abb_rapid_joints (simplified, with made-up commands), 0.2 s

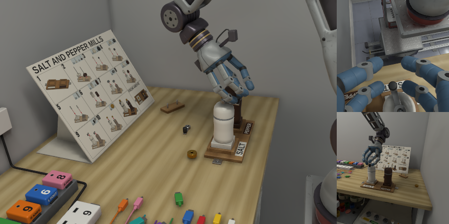R joints 28 22 111 -11 89 -103, 568 -197 1028, -66 13 -74, 19 98 1, 22, tips 19 -20 146, 18 19 147, -18 20 147, -18 -20 146. Torso joints 381. Base. Camera 435 616 1376, 34 -83 -44, -93 -36 -6
MoveAbsJ [27.6,21.9,110.9,-10.9,88.6,-102.6], v10, fine, tool0;
g_MoveTo 22.3;
Set_thumb [18.8,-19.6,146.4];
Set_index [18.4,18.7,146.8];
Set_middle [-18.4,19.7,146.6];
Set_ring [-18.4,-19.7,146.5];
Set_torso [381.2];
Set_base [0.0,0.0,0.0];

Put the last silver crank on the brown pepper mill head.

MoveAbsJ [28.8,21.5,106.6,-8.3,92.7,-100.5], v150, fine, tool0;
g_MoveTo 16.1;
Set_thumb [18.8,-18.6,146.4];
Set_index [18.4,17.7,146.8];
Set_middle [-18.4,18.7,146.6];
Set_ring [-18.4,-18.7,146.5];
